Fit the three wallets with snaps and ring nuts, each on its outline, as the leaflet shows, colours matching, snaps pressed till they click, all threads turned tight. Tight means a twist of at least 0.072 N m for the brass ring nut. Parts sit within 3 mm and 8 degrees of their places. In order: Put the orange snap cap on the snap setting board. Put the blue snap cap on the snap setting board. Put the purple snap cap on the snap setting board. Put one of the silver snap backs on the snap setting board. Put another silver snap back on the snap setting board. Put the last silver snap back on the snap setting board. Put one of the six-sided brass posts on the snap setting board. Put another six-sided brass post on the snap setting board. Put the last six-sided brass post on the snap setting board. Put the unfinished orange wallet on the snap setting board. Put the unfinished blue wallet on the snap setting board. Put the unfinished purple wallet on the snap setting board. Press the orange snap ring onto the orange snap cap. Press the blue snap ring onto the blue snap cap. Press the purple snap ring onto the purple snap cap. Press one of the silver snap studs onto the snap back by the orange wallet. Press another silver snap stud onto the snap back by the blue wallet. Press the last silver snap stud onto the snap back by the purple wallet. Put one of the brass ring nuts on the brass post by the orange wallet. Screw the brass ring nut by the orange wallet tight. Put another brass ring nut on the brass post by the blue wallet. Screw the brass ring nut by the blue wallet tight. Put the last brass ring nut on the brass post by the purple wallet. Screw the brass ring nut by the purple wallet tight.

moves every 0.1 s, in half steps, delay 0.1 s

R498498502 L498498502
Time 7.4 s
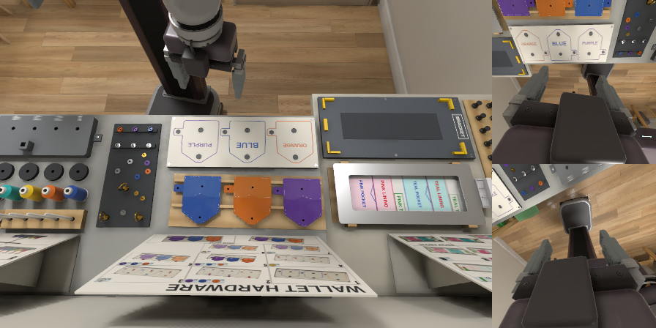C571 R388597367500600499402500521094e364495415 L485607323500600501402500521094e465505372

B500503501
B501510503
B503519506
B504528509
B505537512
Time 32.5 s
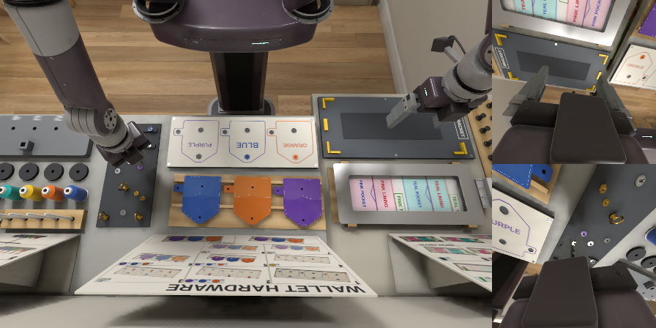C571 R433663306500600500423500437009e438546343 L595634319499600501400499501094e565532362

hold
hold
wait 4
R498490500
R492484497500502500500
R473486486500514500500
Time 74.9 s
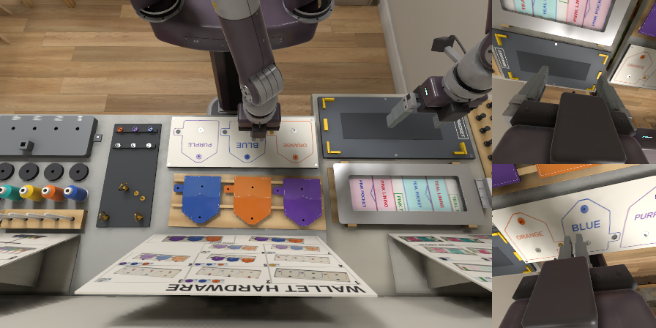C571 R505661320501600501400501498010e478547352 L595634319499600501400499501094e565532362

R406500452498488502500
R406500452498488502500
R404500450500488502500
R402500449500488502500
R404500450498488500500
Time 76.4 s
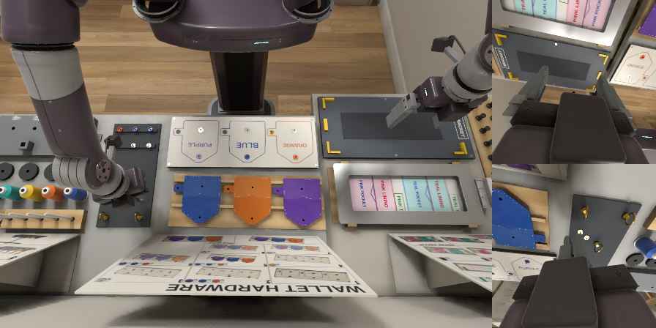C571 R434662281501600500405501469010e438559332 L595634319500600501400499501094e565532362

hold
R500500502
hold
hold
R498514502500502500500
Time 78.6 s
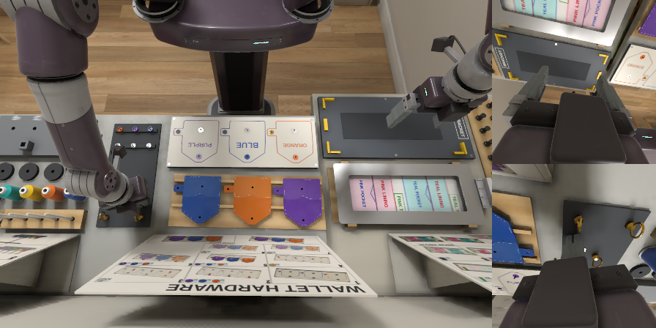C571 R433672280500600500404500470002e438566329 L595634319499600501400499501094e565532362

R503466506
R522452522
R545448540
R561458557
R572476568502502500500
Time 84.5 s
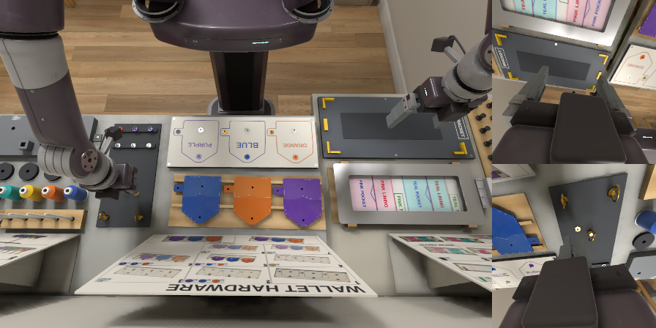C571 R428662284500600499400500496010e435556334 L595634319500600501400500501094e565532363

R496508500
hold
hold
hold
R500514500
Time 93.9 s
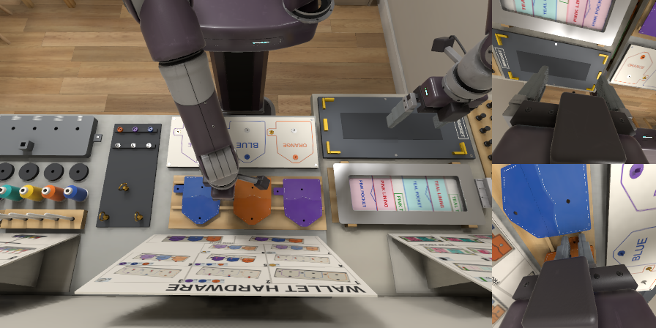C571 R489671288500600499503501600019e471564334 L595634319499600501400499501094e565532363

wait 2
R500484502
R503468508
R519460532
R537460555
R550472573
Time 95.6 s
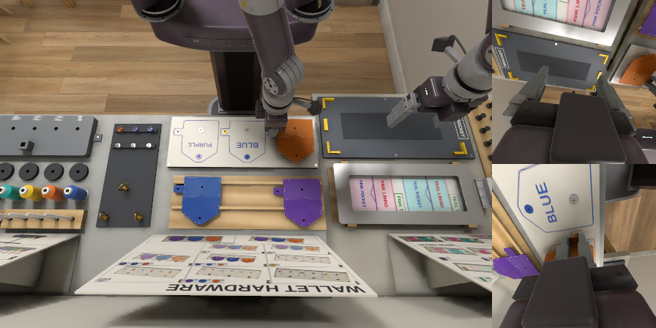C571 R520667330500600499501501600019e491552358 L595634319499600501400499501094e565533362

R500504502500500498500
hold
hold
R498498502
hold
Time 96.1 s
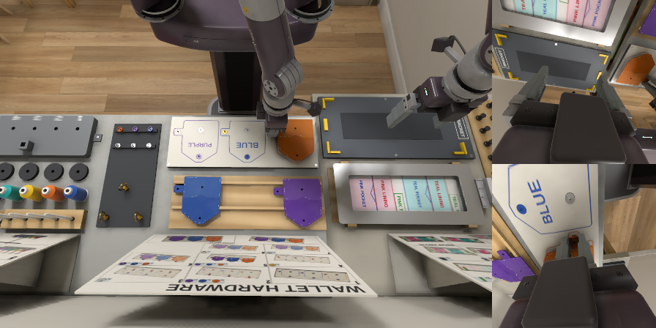C571 R520668330501600499501501600019e491553357 L595634319499600501400499501094e565532363

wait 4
R498502502
R496506504
R496506504
R498504502
R500504502
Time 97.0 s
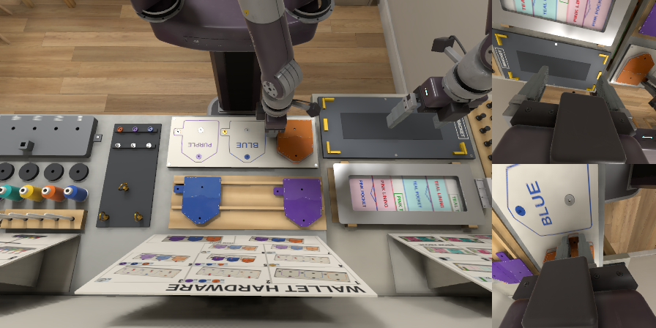C571 R520669331501600499501501600019e491554357 L595634319499600501400499501094e565532363

R500504502
R498504502
R498504502
R498504502
R498504502
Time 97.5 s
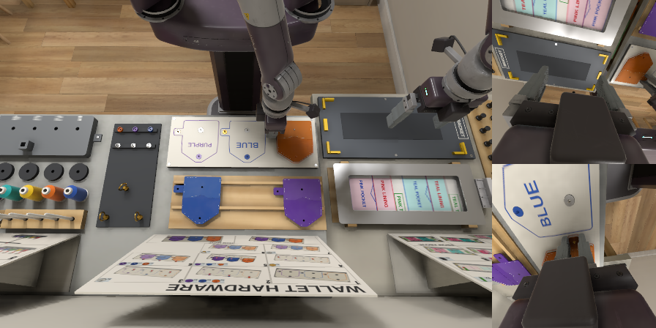C571 R520671331501600499501501600019e492555356 L595634319499600501400499501094e565532363

hold
R498500502
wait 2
R498500502500500500510
R498500502500500500508
hold
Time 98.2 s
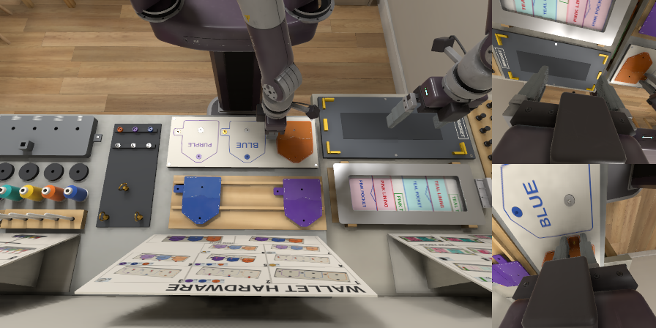C571 R520671331501600499501501600027e492555356 L595634319499600501400499501094e565532362

hold
R498492502
R498476502
R487462493
R462454477
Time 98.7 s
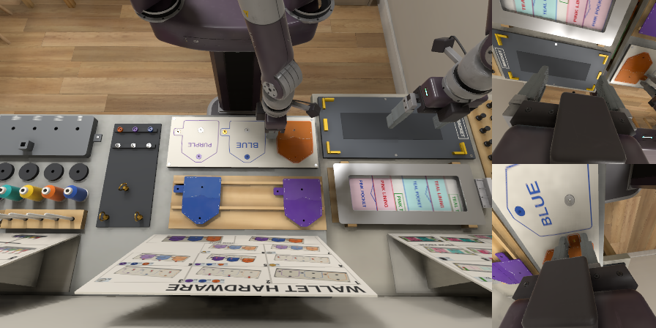C571 R518666329501600499501501600027e490552357 L595634319499600501400499501094e565533362

R435460462
R418476451
R408490446
R408496444
R408498444
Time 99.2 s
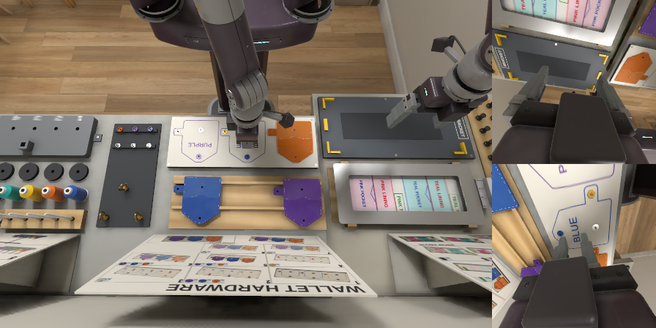C571 R498661317501600500501500600027e476547351 L595634319499600501400499501094e565533362

R408500444
R406500444
R406498444
R406498444
R406500444498502502500
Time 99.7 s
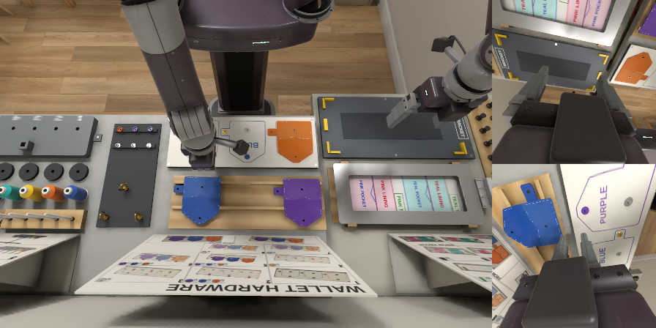C571 R471661299501600500501500600027e461549343 L595634319499600501400499501094e565532363

R410500446
R418502451
R435508462
R464518481
R487518493
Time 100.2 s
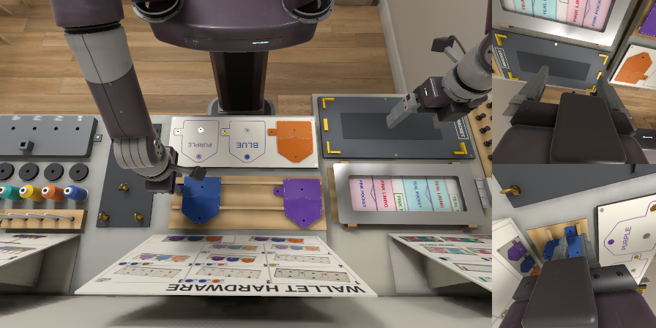C571 R455663290501600499502501600027e451554336 L595634319499600501400499501094e565532363

R498510498
R500502502500500500500
hold
hold
R498508498
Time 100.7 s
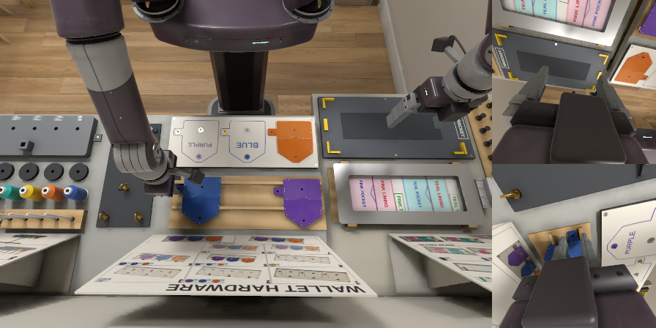C571 R455665290501600499502501600027e451555336 L595634319499600501400499501094e565532363

R498516496
R498520498
R498520500
R498518502
R500512502
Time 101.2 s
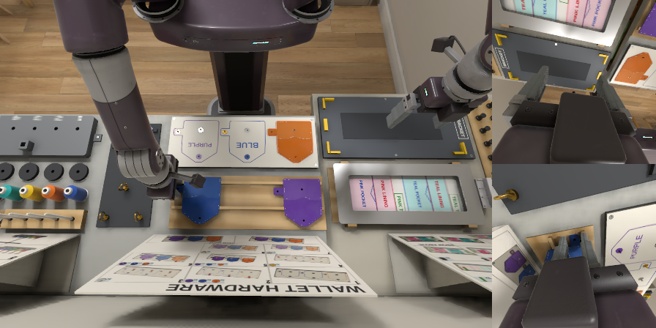C571 R455671289501600500502500600027e451559333 L595634319499600501400499501094e565532363

R500506502
hold
hold
R498498502500500500473
hold
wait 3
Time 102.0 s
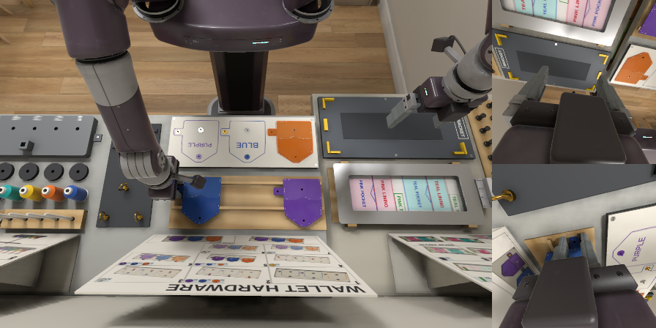C571 R455671289500600499502501600019e451560333 L595634319499600501400499501094e565532363

hold
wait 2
R500484504
R503468508
R520460530
R537462555
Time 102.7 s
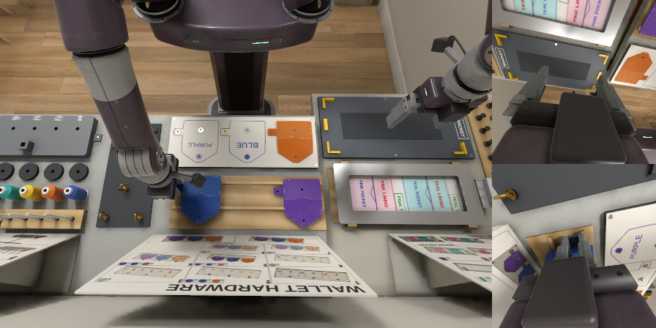C571 R456667290500600499502501600019e452555336 L595634318499600501400499501094e565532363

R550474575
R557488583
R561496586502498500500e539470532 Le500502498
R561498588
R561500588
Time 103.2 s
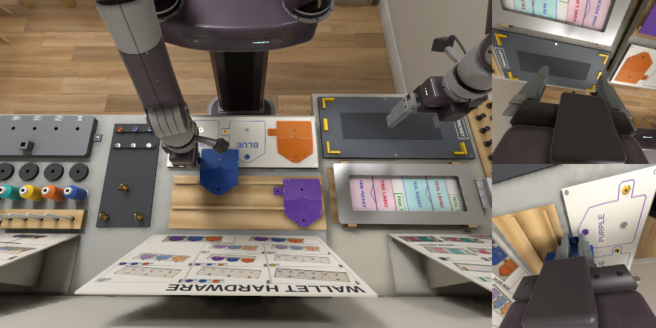C571 R473662312500600499501501600019e462545347 L595634319499600501400499501094e565533362

R559502585
R551508579
R542516566500498498500
R527522540
R512524519
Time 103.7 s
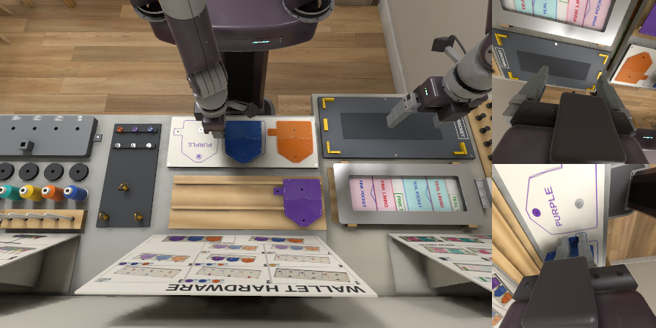C571 R485665330500600498500502600019e472544354 L595634319499600501400499501094e565533362

hold
R498504502
hold
hold
hold
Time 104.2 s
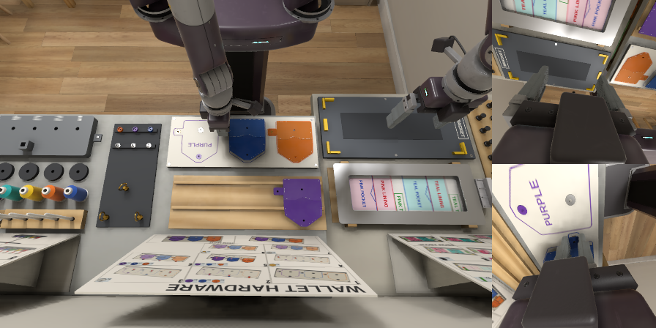C571 R486668331500600499500501600019e473546353 L595634319499600501400499501094e565533363

hold
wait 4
R500500502500502500500
R500504502
R498504502500502498500
R498504502
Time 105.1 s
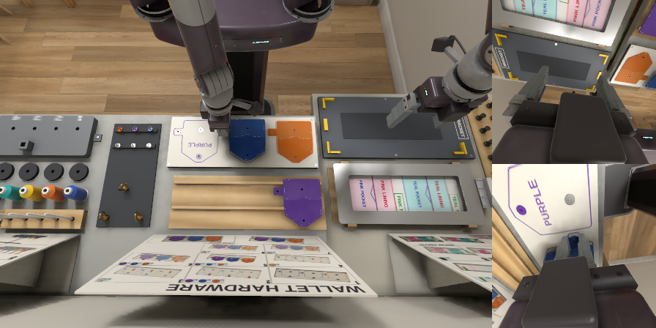C571 R486669331501600499501501600019e473546352 L595634319499600501400499501094e565533363

R498504502
R500504502
R500504502
R498504502
R498504502
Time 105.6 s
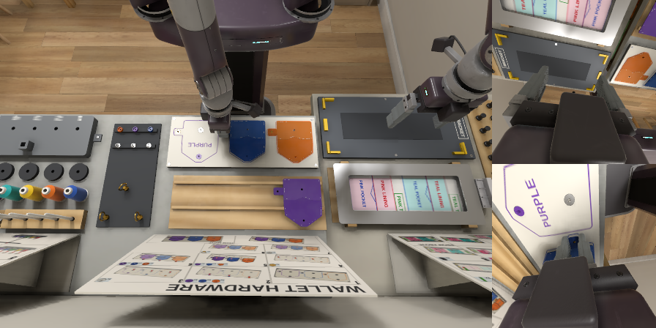C571 R486670331501600499502501600019e473547351 L595634319499600501400499501094e565533363

R498504502
hold
R498500502
hold
hold
R498500502500500500510
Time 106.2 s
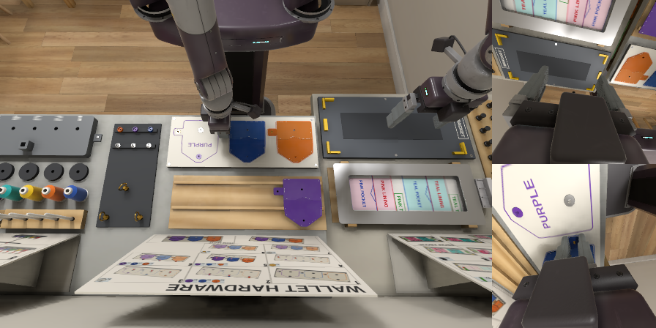C571 R486671331501600499502501600019e474548351 L595634319499600501400499501094e565533363

R498500502500500500508
hold
hold
R500496502
R500482502
R502466498
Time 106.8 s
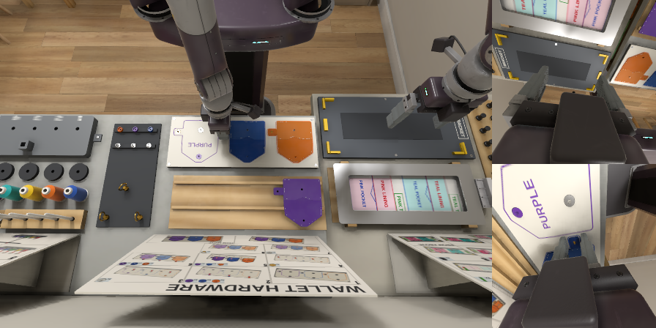C571 R486670331501600499502501600027e473547352 L595634319499600501400499501094e565533363

R520460476
R543462447
R558476429
R567490419
R569496418
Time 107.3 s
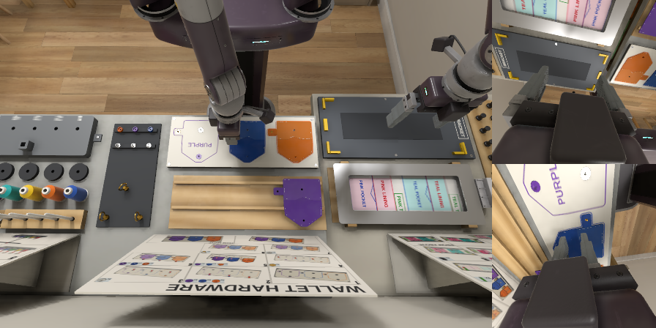C571 R496662318501600500502500600027e477548350 L595634319500600501400500501094e565533362

R569498418
R567498417
R567498417
R565500423
R556502433
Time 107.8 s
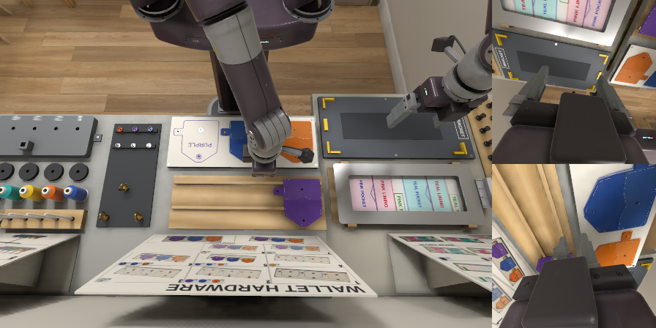C571 R515662296500600500502500600027e485564340 L595634319500600501400500501094e565532363

R538508455
R518516479
R505512494
R498504500498502498500
hold
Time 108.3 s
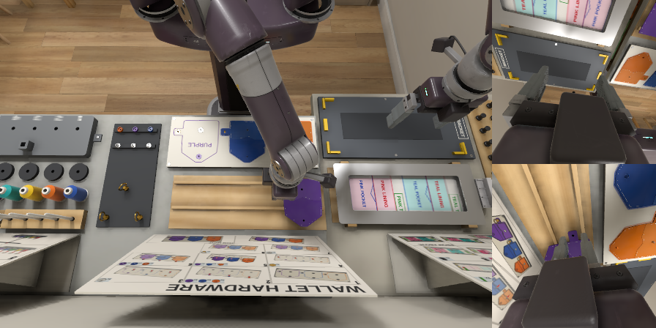C571 R522664288501600500502500600027e488572337 L595634319499600501400499501094e565532363

hold
R500508500498498500500
R500518498
R500522500
R498520502
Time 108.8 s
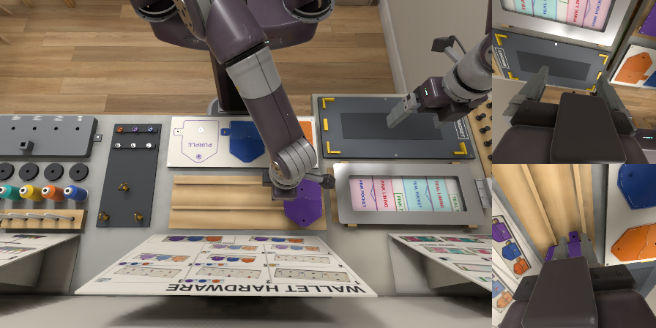C571 R522667287501600499502501600027e488575337 L595634319499600501400499501094e565532363

R498516502
R498512502
R498506502
hold
R498500502
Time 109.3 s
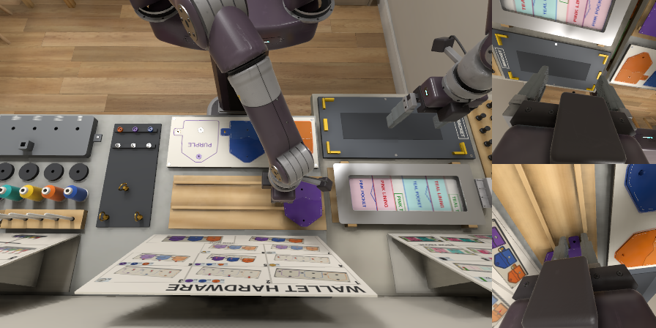C571 R522671287501600499502501600027e489577336 L595634319499600501400499501094e565532363

R498498502500500500473
hold
hold
hold
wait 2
R498484502
